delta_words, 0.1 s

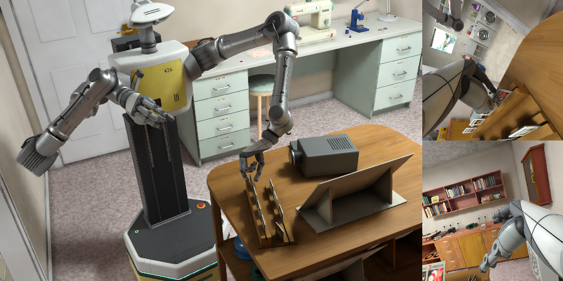R -175 543 1073, 85 46 -27, -5 -43 -90, 104, tips 9 -10 133, 25 112 135, 7 113 135, -11 113 131. L 72 868 1182, -6 90 -44, 99 11 9, 6, tips 16 -34 134, 17 -66 135, 7 -48 80, -11 -44 71. Base. Camera 955, -4 51 86, 100 8 0

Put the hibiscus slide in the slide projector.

R right 0 L right 0 close 5t500496500i500503500m500500500r500500500 B500500500
